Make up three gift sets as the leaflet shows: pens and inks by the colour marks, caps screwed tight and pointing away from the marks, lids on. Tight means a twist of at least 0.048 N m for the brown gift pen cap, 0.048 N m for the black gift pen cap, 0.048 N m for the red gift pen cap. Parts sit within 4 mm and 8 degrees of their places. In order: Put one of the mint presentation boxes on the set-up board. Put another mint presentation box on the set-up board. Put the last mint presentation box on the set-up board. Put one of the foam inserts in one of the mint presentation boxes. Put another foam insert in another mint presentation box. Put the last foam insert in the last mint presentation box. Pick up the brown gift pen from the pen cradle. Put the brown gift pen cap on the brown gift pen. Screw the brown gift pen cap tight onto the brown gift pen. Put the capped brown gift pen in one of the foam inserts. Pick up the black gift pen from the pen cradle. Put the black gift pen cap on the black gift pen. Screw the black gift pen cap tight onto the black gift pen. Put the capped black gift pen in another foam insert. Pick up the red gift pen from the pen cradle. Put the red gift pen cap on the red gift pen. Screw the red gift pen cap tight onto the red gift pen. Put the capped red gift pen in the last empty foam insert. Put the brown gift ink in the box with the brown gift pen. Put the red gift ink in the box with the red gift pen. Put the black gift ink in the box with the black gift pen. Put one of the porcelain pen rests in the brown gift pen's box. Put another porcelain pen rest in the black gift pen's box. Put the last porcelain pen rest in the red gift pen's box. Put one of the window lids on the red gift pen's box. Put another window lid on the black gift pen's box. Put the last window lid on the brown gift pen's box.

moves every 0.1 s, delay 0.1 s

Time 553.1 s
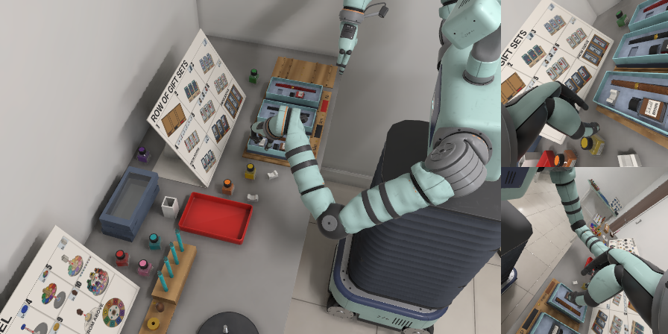C553 R568706495500600500464500407022t512515605i513564606m505536562e629638559 L511765469499600500570500428016t513481604i513440605m505463562e558745389

R501497499 L498503473500521499500
L498504473500522500500
L498505473500522500500
L498506473500521499500
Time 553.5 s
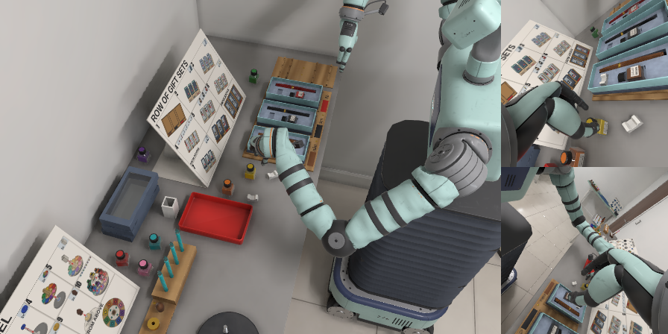C553 R568706495500600500464500407022t512515605i513564606m505536562e629638559 L510767458499600500546500411016t513481604i513440605m505463562e559744380

L498507473500521499500
L498508473500522500500
L498510474500522500500
L498511475499520500500
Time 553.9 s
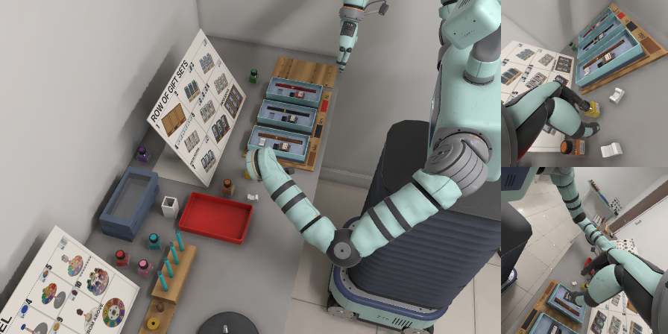C553 R568706495500600500464500407022t512515605i513564606m505536562e629638559 L509772445500600501511501401016t513481604i513440605m505463562e560742372

L498510478499517500500
L499508484500513500500
L500505491500508500500
L501501496
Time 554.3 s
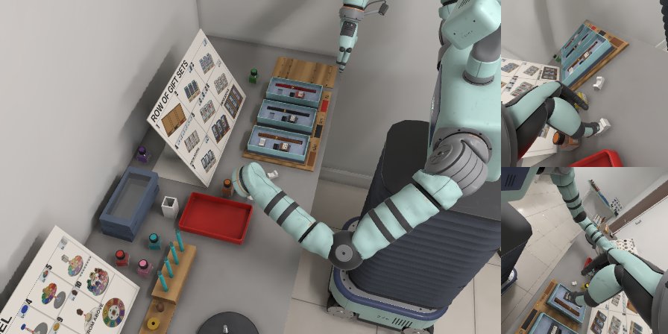C553 R568706495500600500464500407022t512515605i513564606m505536562e629638559 L508775438500600501492501400016t513481604i513440605m505463562e560741371

hold
hold
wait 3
L501498501
hold
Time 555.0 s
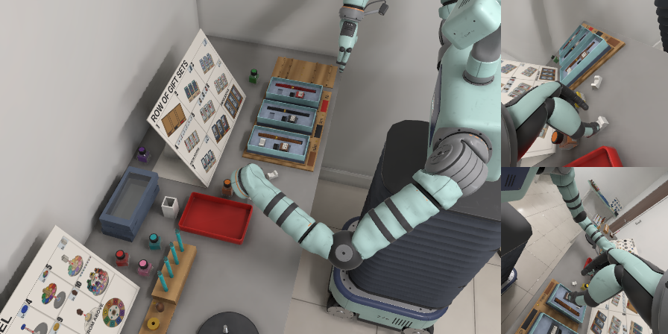C553 R568706495500600500464500407022t512515605i513564606m505536562e629638559 L508776438500600500491500400016t513481604i513440605m505463562e560741371

L501498501
hold
hold
L501502499500501500500
L501506499
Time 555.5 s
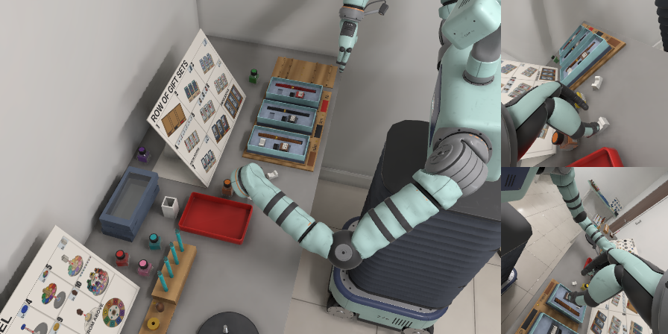C553 R568706495500600500464500407022t512515605i513564606m505536562e629638559 L508776438500600500490500400016t513481604i513440605m505463562e560741371

L501510499
L501513499499501500500
L501513499
L501512500
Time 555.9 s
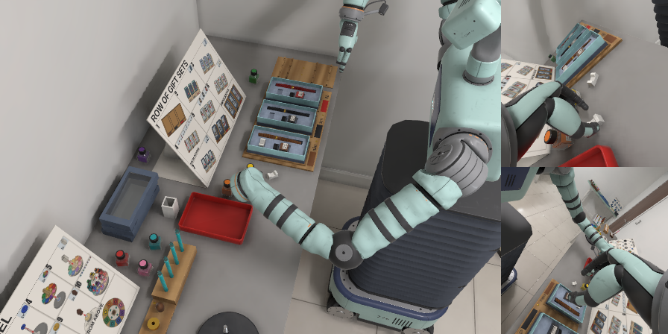C553 R568706495500600500464500407022t512515605i513564606m505536562e629638559 L508781437500600499489500401016t513481604i513440605m505463562e561743372

L501508500
L501503500
hold
hold
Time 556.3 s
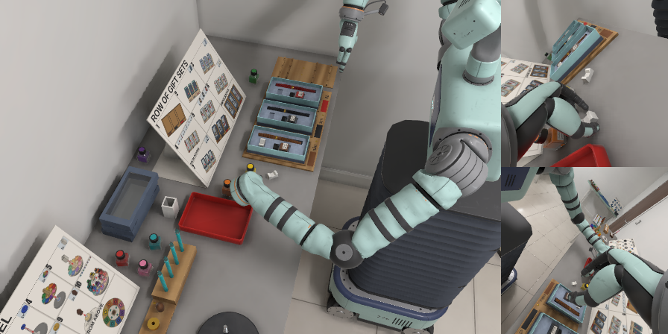C553 R568706495500600500464500407022t512515605i513564606m505536562e629638559 L508785437500600499489499401016t513481604i513440605m505463562e562744373

Lt500499500i500502500
Lt500496500i500504500
hold
Lt500496500i500504500
Lt500497500i500504500
Lt500497500i500504500
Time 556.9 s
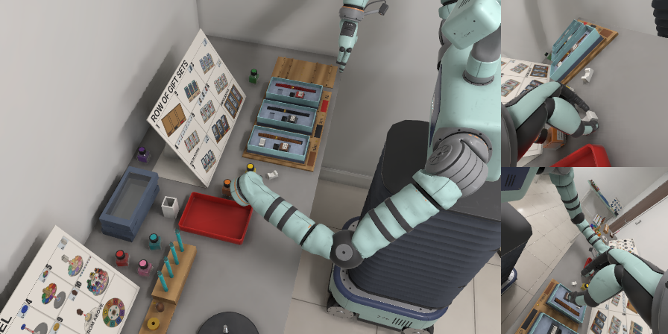C553 R568706495500600500464500407022t512515605i513564606m505536562e629638559 L508785437500600499489499401011t513477604i513444605m505463562e562744373

Lt500497500i500504500
Lt500497500i501504500
Lt500497500i501505500
Lt500498499i500503499
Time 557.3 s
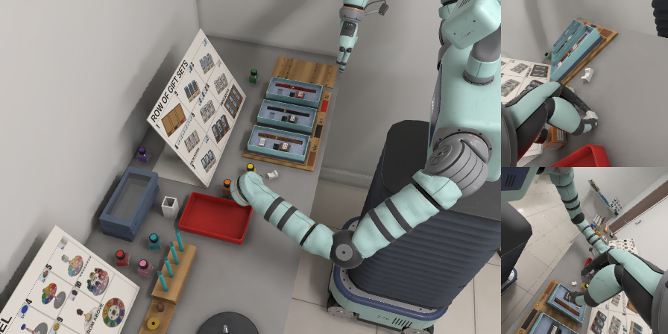C553 R568706495500600500464500407022t512515605i513564606m505536562e629638559 L508785437500600499489499401006t513474604i513448606m505463562e562744373

Lt501494498i501507497m500500498
Lt501489497i502511496m500500497
Lt501489497
Lt501488497m500500497
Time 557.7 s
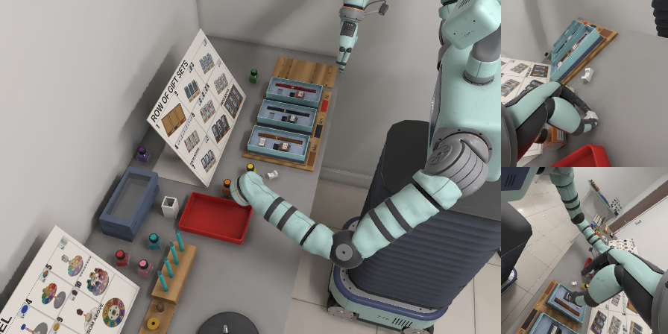C553 R568706495500600500464500407022t512515605i513564606m505536562e629638559 L508785437500600499489499401005t513474604i514450605m505463560e562744373

hold
Lm500500497
Li501511496
hold
L501496500m500500498
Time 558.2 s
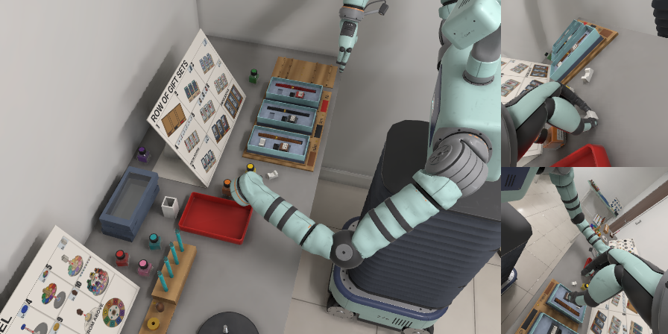C553 R568706495500600500464500407022t512515605i513564606m505536562e629638559 L508785437500600499489499401004t513473604i514449605m505463557e562744373

L501492500e500501502
L501486500501499501500e499499501
L501482503501498501500m500500498
L503478511500494500500
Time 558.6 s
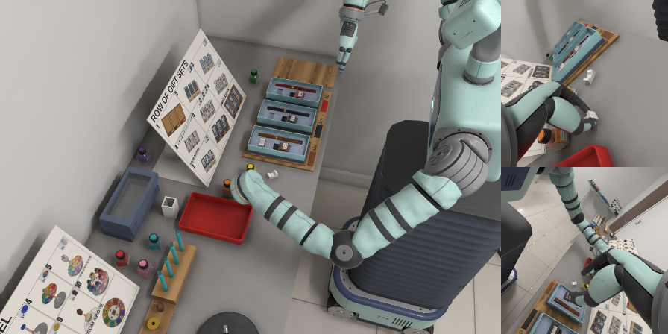C553 R568706495500600500464500407022t512515605i513564606m505536562e629638559 L508781438499600500490500401004t513473604i513450605m505463555e561744372

L505475520500490500500
L506475530500485500500
L507477538501481500500
L508480542501479500500
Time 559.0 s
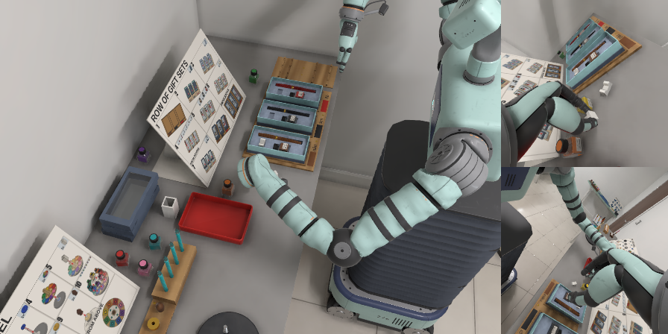C553 R568706495500600500464500407022t512515605i513564606m505536562e629638559 L510771448500600500509500400004t513473604i513450605m505463553e559742375

L509483543500479500500
L509486544501479500500e493503529
L509488544501478500500e494504533
L509490544500478500500e494502536
